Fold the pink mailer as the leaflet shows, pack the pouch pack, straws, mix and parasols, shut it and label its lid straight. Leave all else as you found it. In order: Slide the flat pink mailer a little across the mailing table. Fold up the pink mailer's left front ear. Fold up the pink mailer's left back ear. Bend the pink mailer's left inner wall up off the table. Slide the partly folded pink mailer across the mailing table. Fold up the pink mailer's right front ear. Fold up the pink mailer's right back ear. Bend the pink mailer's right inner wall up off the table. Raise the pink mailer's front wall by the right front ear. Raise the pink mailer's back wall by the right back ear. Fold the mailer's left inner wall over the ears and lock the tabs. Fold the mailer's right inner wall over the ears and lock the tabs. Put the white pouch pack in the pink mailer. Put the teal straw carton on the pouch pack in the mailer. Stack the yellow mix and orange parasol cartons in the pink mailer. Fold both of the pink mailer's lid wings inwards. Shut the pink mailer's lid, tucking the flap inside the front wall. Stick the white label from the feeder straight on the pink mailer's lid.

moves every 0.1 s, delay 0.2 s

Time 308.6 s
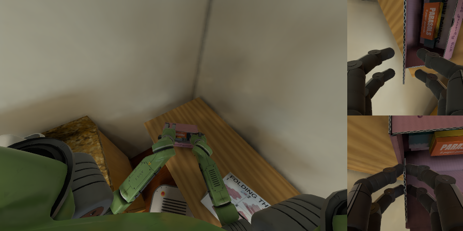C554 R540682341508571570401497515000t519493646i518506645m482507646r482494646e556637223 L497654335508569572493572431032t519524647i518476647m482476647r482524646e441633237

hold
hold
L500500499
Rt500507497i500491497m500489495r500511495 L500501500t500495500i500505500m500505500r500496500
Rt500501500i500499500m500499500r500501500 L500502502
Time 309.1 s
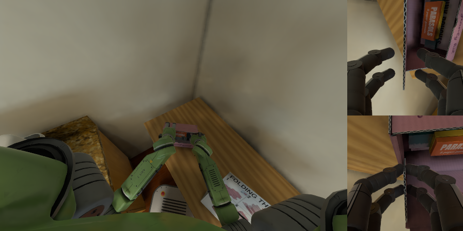C554 R540682341508571570401497515000t519493646i518506645m482507646r482494646e556637223 L497655336508569572492572431032t519524647i518476647m482476647r482524646e442633237

Rt500499500i500501500m500501500r500499500 L500502502t500495500i500505500m500505500r500496500
Rt500499500i500502500m500501500r500499500 Lt500495500i500505500m500505500r500496500
Rt500498499m500502499r500498499 Lt500495500i500505500m500505500r500496500
Rt500498499i500503499m500502499r500498499 Lt500495500i500505500m500505500r500496500
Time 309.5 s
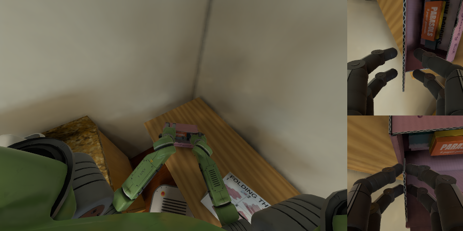C554 R540682341508571570401497515001t519491646i518508645m482509647r482492646e556637223 L497656337508569572492572431020t519518647i518482647m482481647r482520646e442633237

R499497496500499499500t500491500i500509501m500510500r500490500 Lt500495500i500505500m500505500r500496500
R499492489498497497500t500484500i500514501m500514500r500485500 Lt500495500i500499500m500506500r500496500
R498487483498496497500t500484500m500512501r500487501 Lt500495500m500501500r500496500
R498484479t500493500i500508500 Lt500495500i500498500r500496501
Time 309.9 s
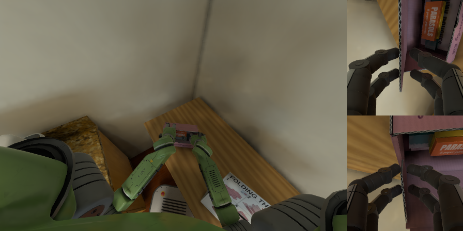C554 R540680339508571570401499513017t519482646i518515646m482516646r482484646e557636222 L497656336508569572492572431010t519512647i518486647m482486647r482515646e442633237

R498484479t500500501i500504500 Lt500495500r500496500
R498486482 Lt500495500r500495500
R500489486500501499500t500502500m500501500 Lr500494500
R504492490500502498500 L500500500r500495500
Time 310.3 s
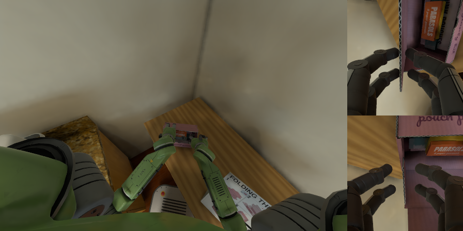C554 R539674331508572569401500511032t519475647i518523646m482523647r482476647e560633215 L497656337508569572492572431006t519506647i518484647m482485647r482511647e442633237

R515495494499505495500 Li500501500m500502499r500497500
R532498497496508492500 Lt500494497i500510497m500512496r500492496
R541499501493509491500 Lt500485492i500523490m500524489r500481489
R540497507491508492500 Lt500478486i500532481m500534480r500471480
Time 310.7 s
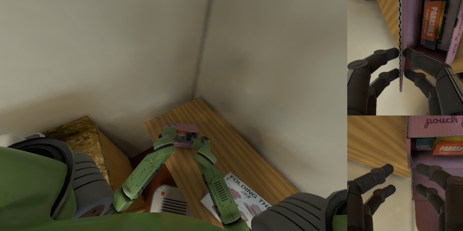C554 R546672328517573567402507518031t519476646i518523646m482524647r482476647e560632213 L497656337508569572492572431001t519503646i518485647m482486647r482505646e442633237

R532492518486505496500 Lt500477485i500532481m500534479r500471480
R520487533479501503500
R508484542476497510500 Li500530482m500532480r500472481
R498485544477495514500
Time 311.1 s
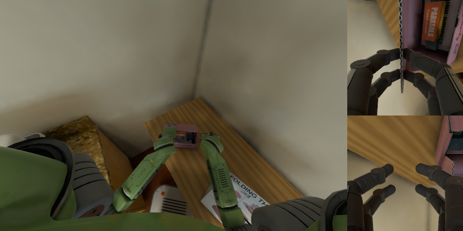C553 R560669336525584548404516521031t519476646i518523646m482524647r482476647e553632231 L497656337508569572492572431000t519501645i518489645m482490646r482502644e442633238

R488489542479495517500 L500501500502500500500r500473481
R479494540482496521500 L499502499507500499500
R473498538485496523500 L499502498510500498500
R470500536486496523500 L499502498512500498500
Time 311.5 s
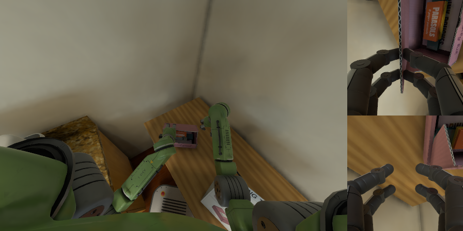C554 R555665353499598520401497512031t519476646i518523646m482524647r482476647e553621265 L497656336508566575493575434000t519501645i518489645m482490646r482502644e440633235

R466503531489497519500 L500502498512500498500
R462508523495499513500 L500502498512500499500
R457513517499500509500 L500501498510500499500
R456516514501500507500 Li500531481m500533480r500474483
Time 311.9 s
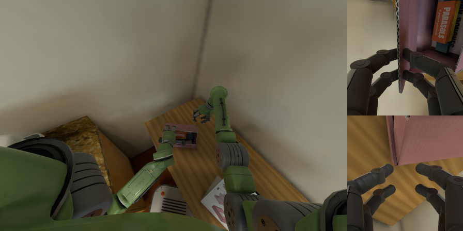C554 R540666366472596504405472510031t519476646i518523646m482524647r482476647e554611286 L497656336509552585494585448000t519501645i518488645m482489646r482502643e434634232

R456517513501500506500
R455518513501500506500
R455517513502500505500
R456517513502501505500
